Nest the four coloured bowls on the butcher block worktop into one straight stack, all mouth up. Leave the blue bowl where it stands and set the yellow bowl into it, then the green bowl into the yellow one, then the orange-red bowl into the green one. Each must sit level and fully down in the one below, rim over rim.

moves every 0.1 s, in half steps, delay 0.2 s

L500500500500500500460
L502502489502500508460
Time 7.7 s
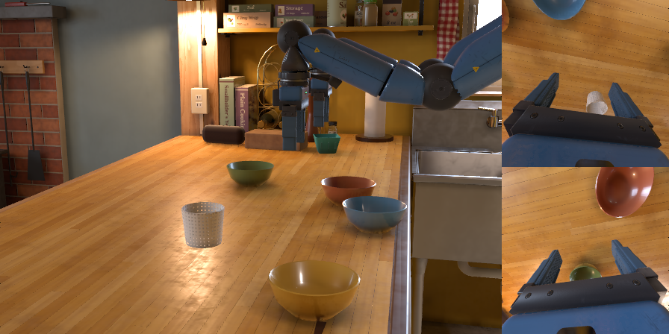C512 R550558683500600500476500403094e624523664 L524556578500600500476500403094e597523559

L503506473504502520460
L510514449500504520500
L518520423495510515460
L521524406489514508468
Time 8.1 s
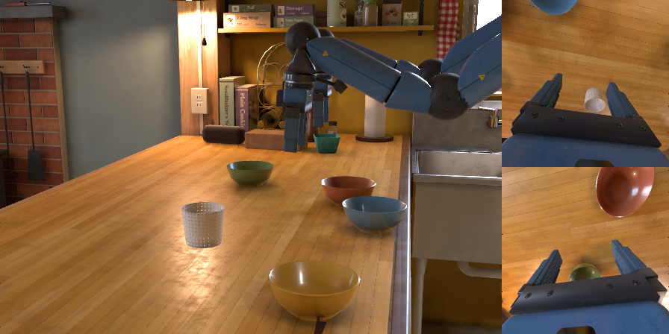C512 R550559683500600500476500403094e624523664 L524557574491600501475499403076e601527557

L523526400485518505500
L525528397484520501500
L527528399483520495500
L529526399482520493500
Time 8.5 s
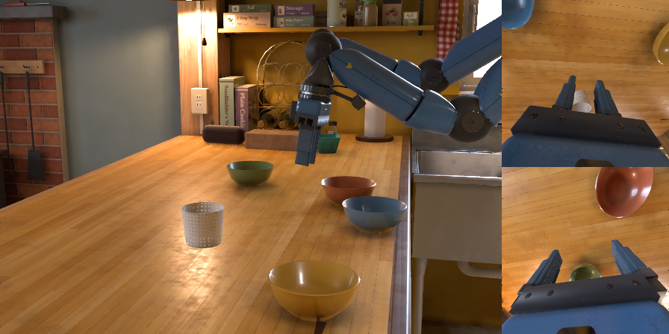C512 R550558682500600500476500403094e624523664 L528562556485599496466490407037e609538549

R502498500 L529528397484520493500
L527528397485520497500
L525526397486520503500
L525526397487520505500
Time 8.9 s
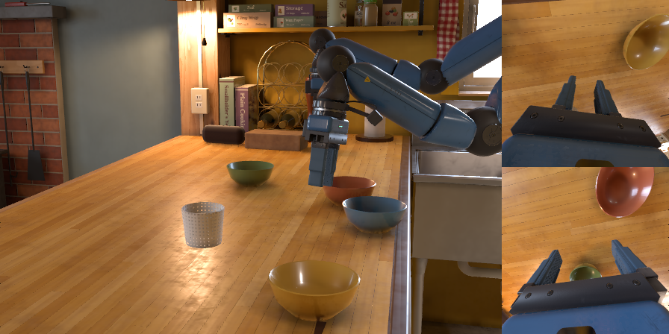C512 R550558683500600500476500403094e624523664 L535569531487598485449480416037e615543541

L525526399487520507500
L522528404489518506500
L520530413491516504500
L512530435493510503500
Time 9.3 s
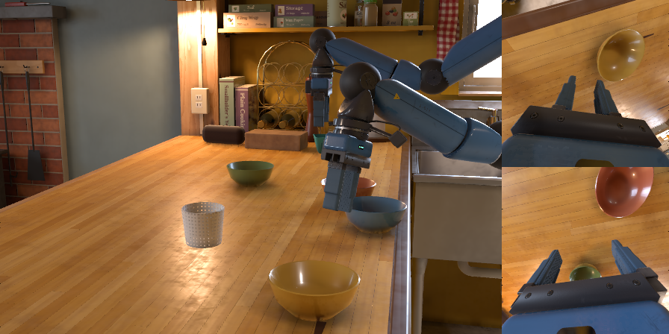C512 R550558682500600500476500403094e624523664 L540575508480596479438471427037e623549534

L503532463
L497524484
hold
hold
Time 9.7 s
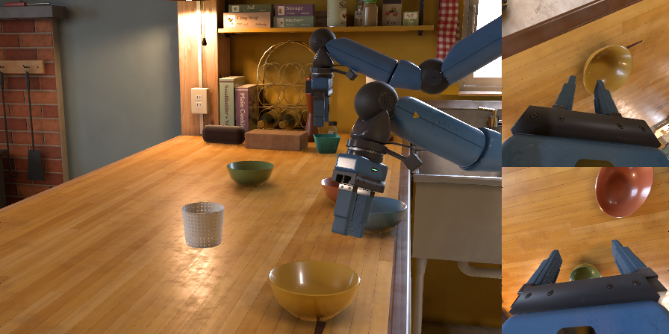C512 R550558682500600500476500403094e624523664 L542582496477594476434467432037e628551530

hold
L500500500
L500500500
L500502500
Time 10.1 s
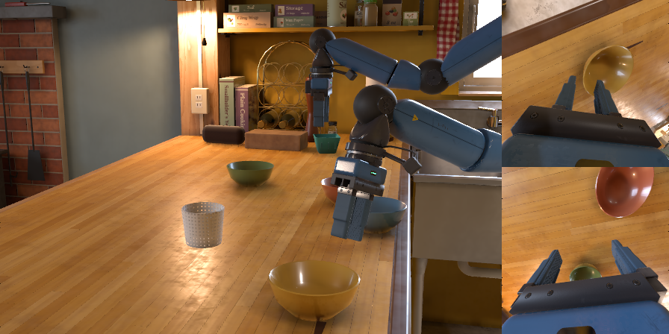C512 R550558682500600500476500403094e624523664 L541583496477594476435467432037e628551530

L497516496
L493532493
L489546488
L487552486500500500464
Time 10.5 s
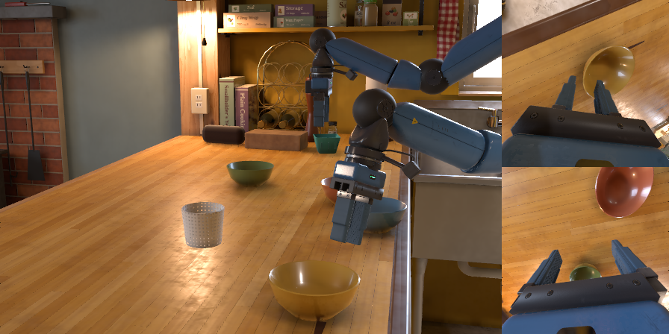C512 R550558682500600500476500403094e624523664 L541585495477594476435467432037e628551530

L490544490
L495528493
L497512496
L500502498
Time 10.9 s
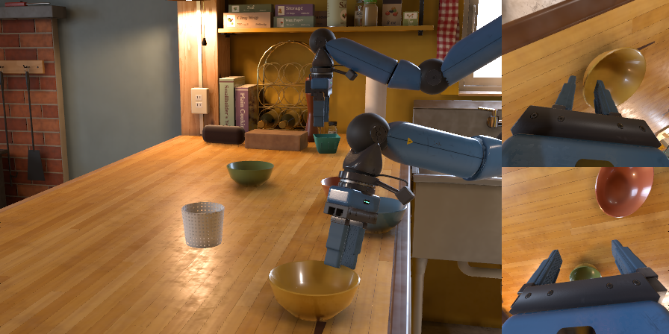C512 R550558682500600500476500403094e624523664 L538595493478594476434467432037e628550529

hold
hold
hold
hold
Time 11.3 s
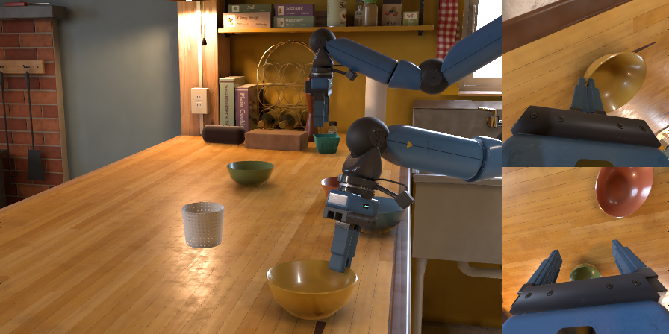C512 R550558682500600500476500403094e624523664 L538596493477594476435467432005e628550529

hold
L502482502
L503464504500502500500
L507440515500504502500
L519432533500508502500
L532444559498516500500
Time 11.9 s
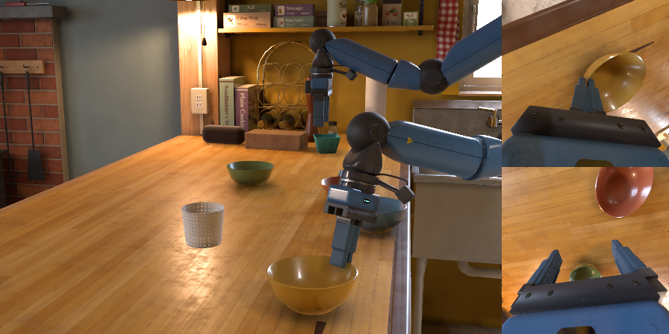C512 R550558682500600500476500403094e624523664 L538593493477595477434467432004e627550529

L542464579498524500500
L548480590500530502500
L549488592502532502500
L549492592502532500500
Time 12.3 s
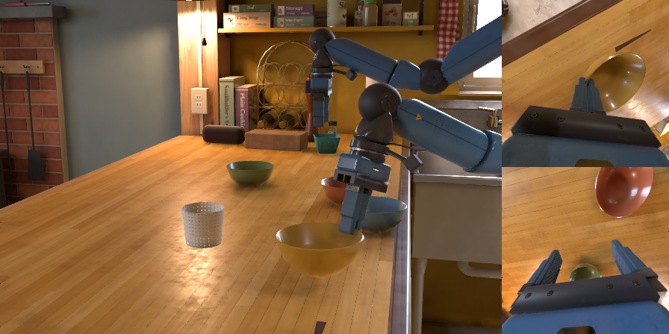C512 R550558682500600500476500403094e624523664 L543582502475594478428467438004e633553533

L549492592500532500500
L550492592500534502500
L550492592502534502500
L550490592502532502500
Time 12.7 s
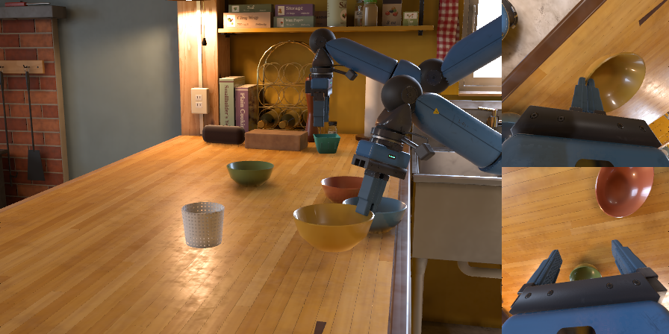C512 R550558682500600500476500403094e624523664 L554580522471595486416468457004e644558539

L550490592500532500500
L551490594500534500500
L551490594502534502500
L550492592502532502500
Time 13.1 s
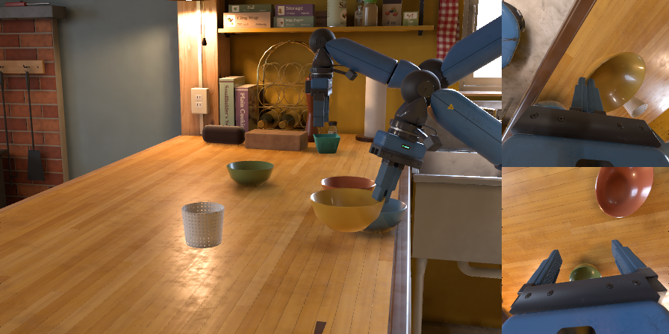C512 R550558682500600500476500403094e624523664 L566578544468595495407468481004e655560542

L550492592502532502500
L550490592502532502500
L550490592502530502500
L547492587502524500500
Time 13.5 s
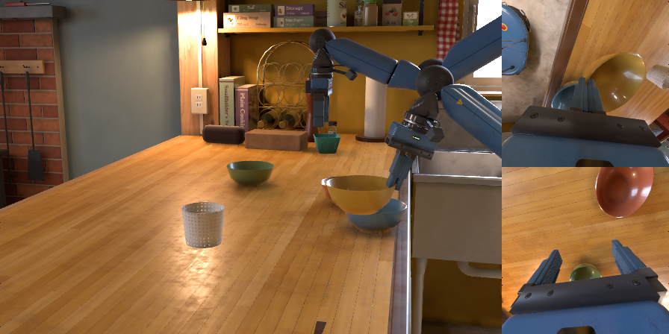C512 R550558682500600500476500403094e624523664 L577576564467595504406467504004e662561543

L543494575502516500500
L528504552502510502500
L516516528
L506514511
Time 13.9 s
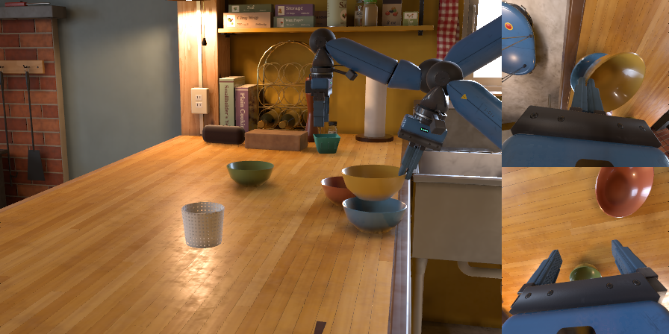C512 R550558682500600500476500403094e624523664 L587575582469595510408468521004e665562544

hold
hold
hold
L500514498
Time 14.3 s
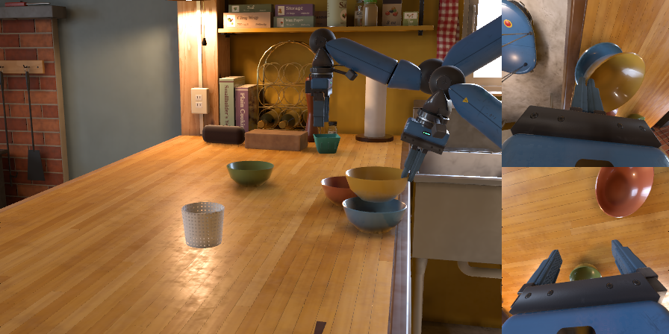C512 R550558682500600500476500403094e624523664 L589577586469594511408467522004e666562543

L497534496
L497550494498500502500
L497554496
L498544498
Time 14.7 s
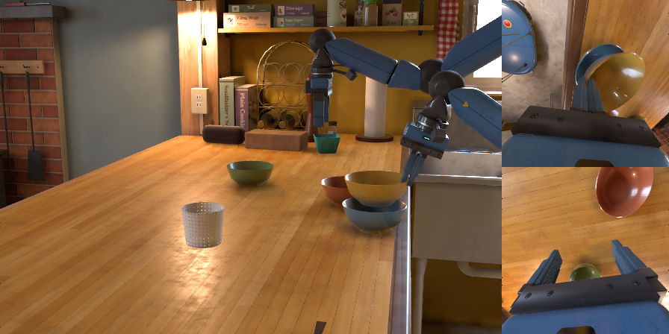C512 R550558683500600500476500403094e624523664 L589581586469594511408467522004e668562542

L500530498
L499516494500510502500
L496506489500520502500
L495502487500524502500
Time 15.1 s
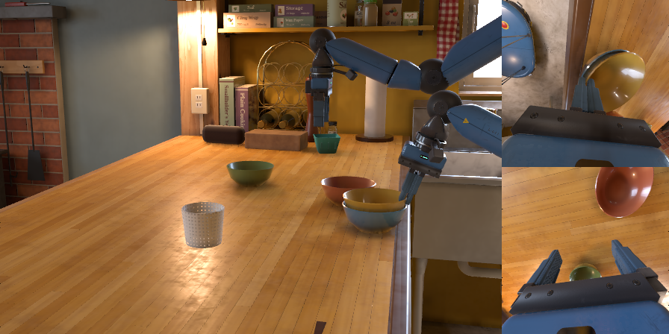C512 R550558682500600500476500403094e624523664 L588591585469594510408467522004e671562540

L495502487500524500500
L498500492500516500500
R500500500 L499500496
hold
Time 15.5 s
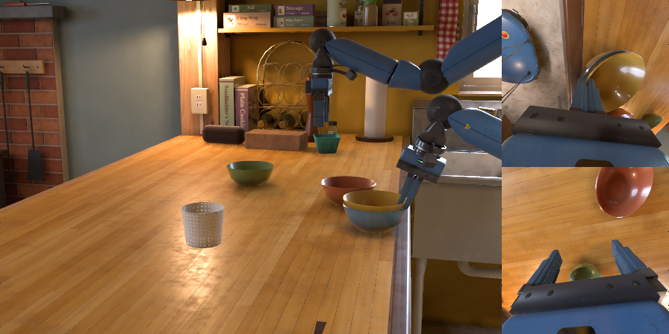C512 R550558682500600500476500403094e624523664 L587592583470594516414466537004e673562540

hold
L500502500500498498532
hold
L500500500500500500500
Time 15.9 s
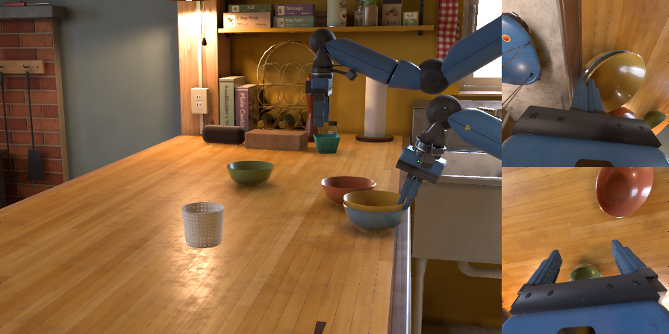C512 R550558682500600500476500403094e624523664 L587593582470594517415466540004e673562540

hold
L500500500
L500500500
hold
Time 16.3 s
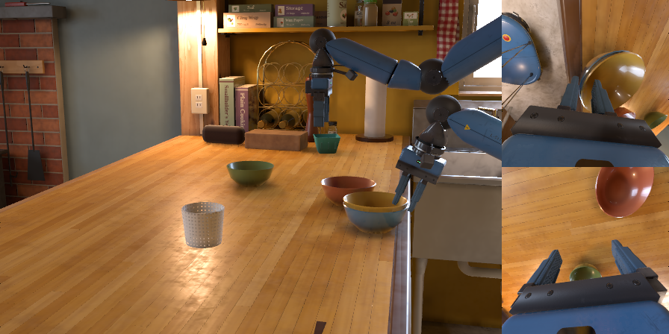C512 R550558682500600500476500403094e624523664 L587593582470594516414466539034e673562540

hold
R487498507498508502460 L506482497
R476498515497518507460 L511464492
R474496515496526509460 L512442479500494502500
R476498515494530511500 L509428462501488504500
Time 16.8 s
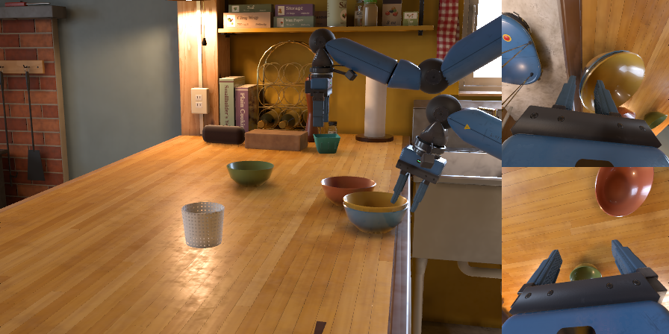C512 R550558683500600500475500403094e624522664 L587592582471594516414467539036e673562540

R478496512492532512460 L496430440502480508500
R480496512492534512465 L485438421502472512500
R480496510492534512500 L479444410500466512500
R480498510494534511500 L476446407500466512500
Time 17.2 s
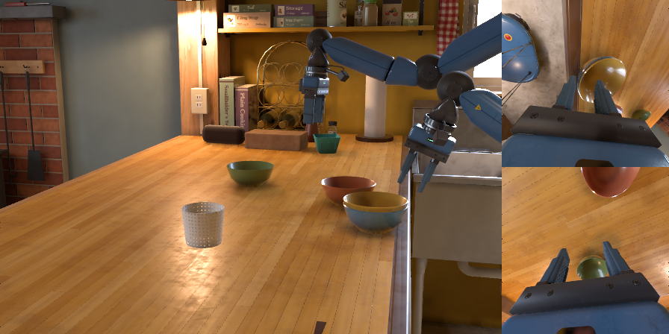C512 R544558686492600496453493412057e623520667 L588577574466593514413463531036e673562540

R478498512494532511500 L474448407502466512500
R478498512494532511500 L474448407503466514500
R478496512494534513500 L475450413500470512500
R480496512492534514500 L478456421500476510500
